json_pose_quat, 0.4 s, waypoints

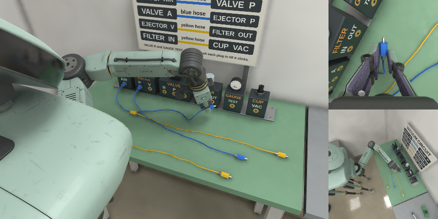R 713 -140 87, 38 -11 -92, -78 -57 -26, 14. Base. Camera 5 -347 699, 67 37 -65, 43 -90 -6
{"arm": {"position": [0.713, -0.140, 0.087], "rotation": [0.042, -0.863, 0.464, -0.197], "gripper": 0.014}, "base": [0.000, 0.000, 0.000]}

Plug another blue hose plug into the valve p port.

{"arm": {"position": [0.713, -0.042, 0.086], "rotation": [0.032, -0.953, 0.244, -0.179], "gripper": 0.000}}
